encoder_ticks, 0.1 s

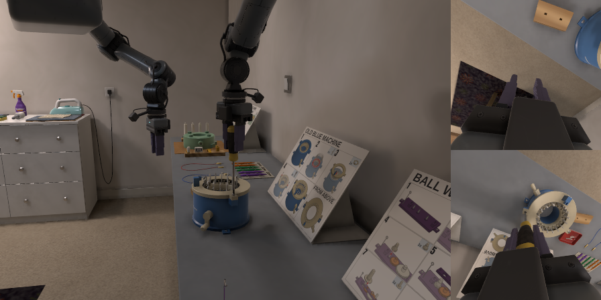R joints 80 31 -109 103 -68 -14 -35, 413 -145 268, 0 0 -100, -28 96 0, 30. L joints 51 48 -92 111 -68 -35 146, 310 215 189, 0 0 -100, 0 -100 0, 36. Torso joints 743. Base. Camera -71 -932 473, 49 84 -23, 87 -50 1
2960,2406,803,3224,1280,1892,1644,30,2631,2596,997,3314,1278,1654,3714,36,743,0,0,2048

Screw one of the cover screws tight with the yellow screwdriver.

2931,2411,839,3216,1255,1876,1939,0,2630,2596,997,3313,1279,1654,3713,36,744,0,0,2048
